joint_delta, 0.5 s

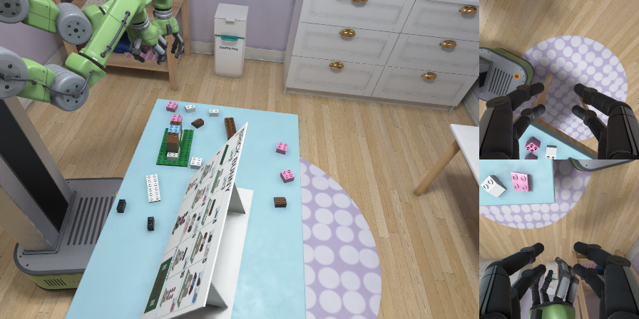R joints -54 19 13 90 144 129 22, 343 265 877, 6 37 -93, -98 18 0, 42, tips 18 -29 146, 18 29 147, -18 29 146, -18 -29 146. L joints 30 -24 65 67 125 140 -58, 383 388 810, 0 0 -100, 90 44 0, 42, tips 18 28 146, 18 -29 146, -18 -29 147, -18 28 146. Torso joints 665. Base. Camera 529 -751 1498, 10 65 -75, 99 -7 7

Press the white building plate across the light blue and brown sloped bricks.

R501499500501500500500524t500482504i500518503m500518504r500482504 L499500501499499501499501i500500500m500500500r500500500 B500500500
